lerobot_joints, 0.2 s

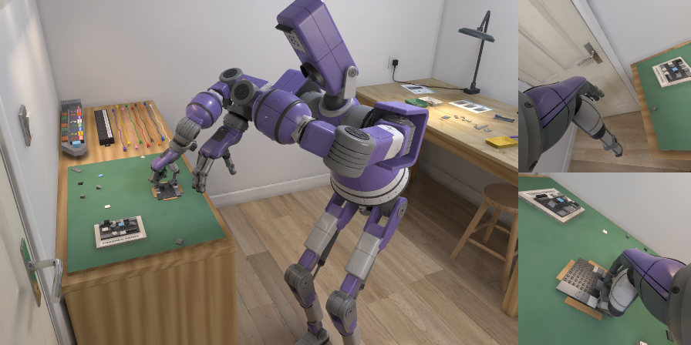R joints 90 97 -79 115 53 -46 62, 439 -460 21, 0 4 -100, 92 -40 -2, 4, tips 18 33 106, 18 59 109, 7 45 63, -10 43 56. L joints 132 16 -78 99 66 -98 79, 532 -39 250, 0 0 -100, -100 0 0, 96, tips 15 12 123, 21 -106 124, 4 -106 125, -13 -107 122. Torso joints 364. Base. Camera 1119 754 766, -61 -65 -46, -73 68 0
{"right_j1.pos": 89.5, "right_j2.pos": 96.8, "right_j3.pos": -78.6, "right_j4.pos": 115.4, "right_j5.pos": 52.7, "right_j6.pos": -46.2, "right_j7.pos": 61.7, "right_grip.pos": 4, "right_thumb_x.pos": 17.7, "right_thumb_y.pos": 33.1, "right_thumb_z.pos": 106.2, "right_index_x.pos": 18.2, "right_index_y.pos": 59.3, "right_index_z.pos": 108.9, "right_middle_x.pos": 6.6, "right_middle_y.pos": 44.7, "right_middle_z.pos": 62.9, "right_ring_x.pos": -10.2, "right_ring_y.pos": 43.4, "right_ring_z.pos": 55.7, "left_j1.pos": 132.3, "left_j2.pos": 16.2, "left_j3.pos": -77.6, "left_j4.pos": 99.0, "left_j5.pos": 66.1, "left_j6.pos": -98.0, "left_j7.pos": 78.5, "left_grip.pos": 100, "left_thumb_x.pos": 15.1, "left_thumb_y.pos": 12.0, "left_thumb_z.pos": 123.1, "left_index_x.pos": 21.1, "left_index_y.pos": -105.7, "left_index_z.pos": 124.2, "left_middle_x.pos": 4.0, "left_middle_y.pos": -106.3, "left_middle_z.pos": 125.3, "left_ring_x.pos": -12.5, "left_ring_y.pos": -106.9, "left_ring_z.pos": 121.6, "t1.pos": 363.7, "forward.pos": 0.0, "left.pos": 0.0, "turn_left.pos": 0.0}

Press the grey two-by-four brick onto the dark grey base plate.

{"right_j1.pos": 89.5, "right_j2.pos": 96.3, "right_j3.pos": -78.4, "right_j4.pos": 114.8, "right_j5.pos": 53.1, "right_j6.pos": -46.5, "right_j7.pos": 61.3, "right_grip.pos": 1, "right_thumb_x.pos": 16.7, "right_thumb_y.pos": 37.1, "right_thumb_z.pos": 104.1, "right_index_x.pos": 19.2, "right_index_y.pos": 52.3, "right_index_z.pos": 104.9, "right_middle_x.pos": 6.6, "right_middle_y.pos": 44.7, "right_middle_z.pos": 62.8, "right_ring_x.pos": -10.2, "right_ring_y.pos": 43.5, "right_ring_z.pos": 55.7, "left_j1.pos": 132.3, "left_j2.pos": 16.1, "left_j3.pos": -77.7, "left_j4.pos": 98.9, "left_j5.pos": 66.1, "left_j6.pos": -98.0, "left_j7.pos": 78.5, "left_grip.pos": 100, "left_thumb_x.pos": 15.1, "left_thumb_y.pos": 12.0, "left_thumb_z.pos": 123.1, "left_index_x.pos": 21.1, "left_index_y.pos": -105.7, "left_index_z.pos": 124.2, "left_middle_x.pos": 4.0, "left_middle_y.pos": -106.3, "left_middle_z.pos": 125.3, "left_ring_x.pos": -12.5, "left_ring_y.pos": -106.9, "left_ring_z.pos": 121.6, "t1.pos": 363.6, "forward.pos": 0.2, "left.pos": 0.1, "turn_left.pos": 0.0}
